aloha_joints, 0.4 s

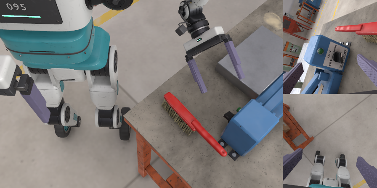R joints 135 -8 -110 55 -40 98 -122, 435 64 1217, 0 0 -100, 0 -100 0, 128. L joints 2 122 -110 135 -74 -83 -62, 182 565 961, 82 40 -41, -5 -66 -75, 128. Torso joints 384. Camera 655 337 1711, -49 -3 -87, -5 100 0
[0.041, 2.126, -1.923, 2.348, -1.293, -1.452, -1.090, 1.00, 2.360, -0.138, -1.912, 0.956, -0.691, 1.708, -2.125, 1.00, 0.384]

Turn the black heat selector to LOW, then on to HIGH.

done
